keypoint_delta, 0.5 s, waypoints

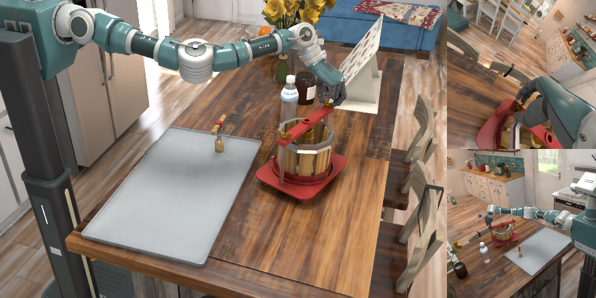R 316 678 1264, 0 100 2, 88 1 -48, 25, tips 13 26 125, 24 65 126, 7 66 125, -10 40 66, -22 39 59. Base. Camera 904, -1 56 83, 100 2 0

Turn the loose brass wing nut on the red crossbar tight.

R500497500489500496511500507t514500498i500508500m498509499r500500500l500500500 B500500499
